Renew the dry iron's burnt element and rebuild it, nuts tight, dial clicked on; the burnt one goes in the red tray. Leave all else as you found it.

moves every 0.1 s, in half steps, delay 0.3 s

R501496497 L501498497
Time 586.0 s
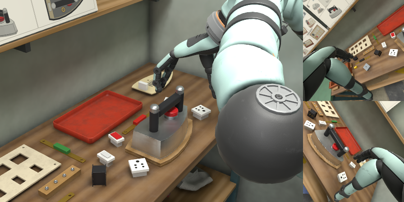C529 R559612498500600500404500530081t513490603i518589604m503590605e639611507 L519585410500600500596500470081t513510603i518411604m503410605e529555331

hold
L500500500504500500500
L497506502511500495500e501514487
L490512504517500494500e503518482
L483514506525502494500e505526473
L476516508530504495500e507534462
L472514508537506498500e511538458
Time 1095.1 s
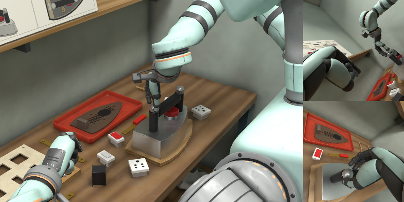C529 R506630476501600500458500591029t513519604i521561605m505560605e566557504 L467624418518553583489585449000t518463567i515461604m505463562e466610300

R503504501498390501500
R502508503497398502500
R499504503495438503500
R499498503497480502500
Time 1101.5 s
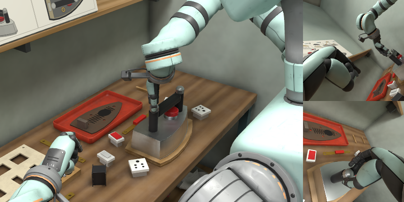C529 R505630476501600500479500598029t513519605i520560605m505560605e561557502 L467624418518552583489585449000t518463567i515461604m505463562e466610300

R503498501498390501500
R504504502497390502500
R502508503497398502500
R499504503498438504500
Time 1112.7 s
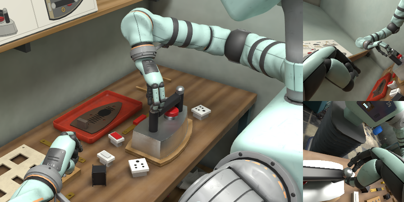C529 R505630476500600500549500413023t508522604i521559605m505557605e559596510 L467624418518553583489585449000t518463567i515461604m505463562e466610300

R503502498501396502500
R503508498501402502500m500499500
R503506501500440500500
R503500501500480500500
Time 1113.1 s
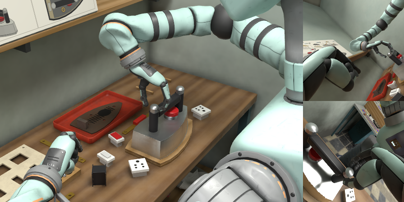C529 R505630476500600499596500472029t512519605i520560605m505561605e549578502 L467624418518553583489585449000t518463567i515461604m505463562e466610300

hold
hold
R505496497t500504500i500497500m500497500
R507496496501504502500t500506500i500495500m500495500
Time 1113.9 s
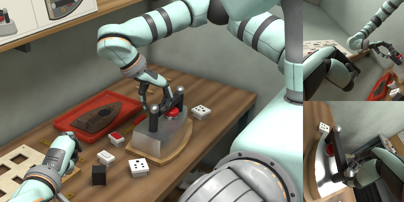C529 R506632475499600500600501507022t513522605i520557605m505557605e547574500 L467624418518553583489585449000t518463567i515461604m505463562e466610300

R504498500500566500500t502513495i499495498m500495497
R504498500500586500500t503516494i499492498m500493497
R506498501500596500500
R506498501498598501500t506516495i498491498m500494498e547594530
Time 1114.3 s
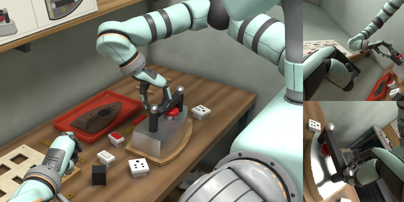C529 R506632475500600500598500480018t511524605i520555605m505554605e550581503 L467624418518553583489585449000t518463567i515461604m505463562e466610300

R506498501498600501500t508516495i498491497
R507498503498600501500t509516496
R507498503500598500500t510515496
R507498503500598500500t513514496
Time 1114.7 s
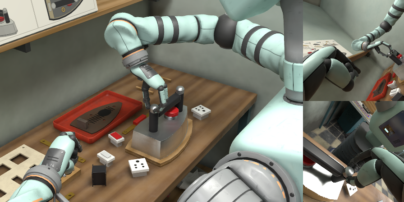C529 R505632475500600500561501421014t507527603i520554605m505552604e560600510 L467624418518553583489585449000t518463567i515461604m505463562e466610300

R507498503498600501500e556576498
R508496502497592502500t514511496i498489497m500496499
R510496501498558501500t508510497i499492498
R509498499i499492498
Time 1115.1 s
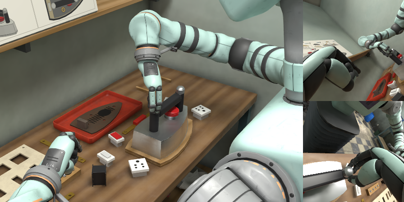C529 R505632475500600501492501400007t506532602i520554605m505549603e572616511 L467624418518553583489585449000t518463567i515461604m505463562e466610300

hold
Rt506505499
Rt506502501i499494499m500500501
Rt506500501i500496499m500502501
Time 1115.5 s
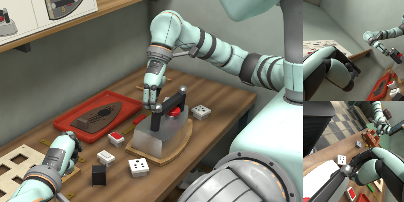C529 R505632476500600500458500409001t507537601i520553605m505547603e576620511 L467624418518553583489585449000t518463567i515461604m505463562e466610300

Rt505485505i501509503m500515504
Rt504465504i502527502m500533504
Rt506456501i502533499m500538502
Rt507462496i499527496m500530498
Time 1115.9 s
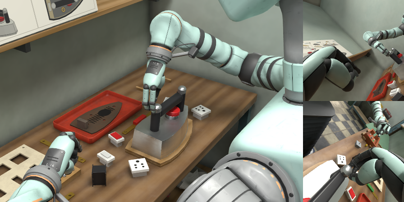C529 R505632476500600500458500409003t507535602i520553605m505548604e576620511 L467624418518553583489585449000t518463567i515461604m505463562e466610300

Rt503480496
Rt501492498m500506498
Rt500499500
hold
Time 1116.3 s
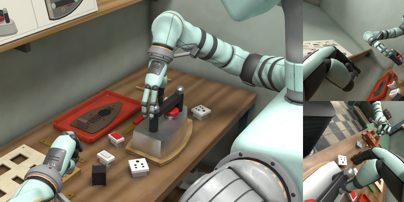C529 R506632476500600500458500409081t513493604i521586605m506586606e577621511 L468624418518553583489585449000t518463567i515461604m505463562e466610300

hold
hold
hold
R503492501
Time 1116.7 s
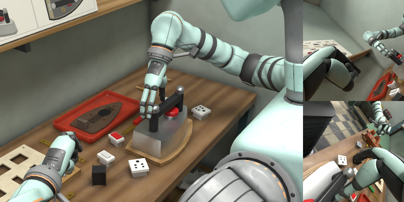C529 R506632475500600500458500409081t513489603i520589604m506590605e577621511 L467624418518553583489585449000t518463567i515461604m505463562e466610300

R503474501
R503454498
R505438497500496500500
R519428493500484500500
R544426484500462500500
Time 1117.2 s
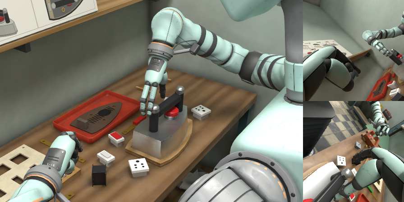C529 R506627476500600500458500409081t513489603i520589604m506590605e575618511 L467624419518553583489585449000t518463567i515461604m505463562e466610300

R565436476500442500500
R576452471499430498500
R575466472499430498500e502466506
R560478479499446498500e499478503
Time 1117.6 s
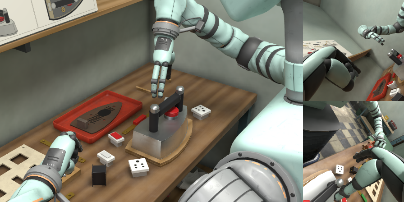C529 R514612472499600501484501401081t513489603i520589604m506590605e574607514 L467624418518553583489585449000t518463567i515461604m505463562e466610300

R540486484499464498500
R519492493499482498500
hold
hold
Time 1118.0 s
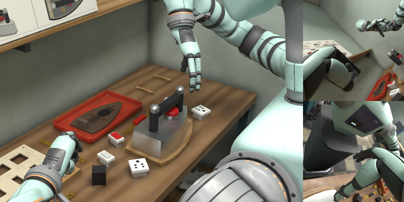C529 R527607468499600500524500403081t513489603i520589604m506590605e574601515 L467624418518553583489585449000t518463567i515461604m505463562e466610300

hold
R503498498
hold
hold
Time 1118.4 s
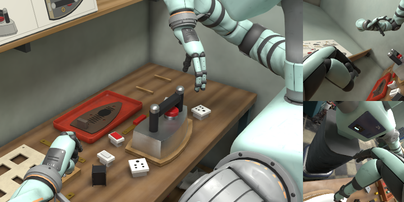C529 R527607467500600500526500403081t513489603i520589604m506590605e574601515 L467624418518553583489585449000t518463567i515461604m505463562e466610300

hold
hold
hold
hold
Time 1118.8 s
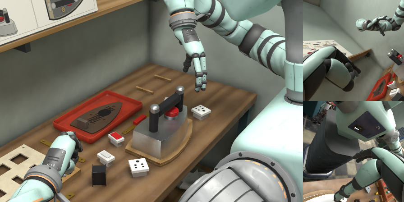C529 R527607467500600500526500403081t513489603i520589604m506590605e574601515 L467624418518553583489585449000t518463567i515461604m505463562e466610300

hold
hold
hold
hold
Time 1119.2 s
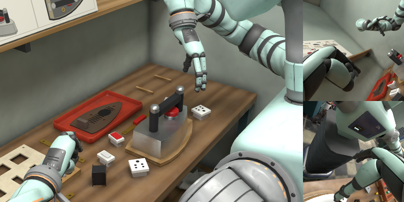C529 R527607467500600500526500403081t513489603i520589604m506590605e574601515 L467624418518553583489585449000t518463567i515461604m505463562e466610300

done
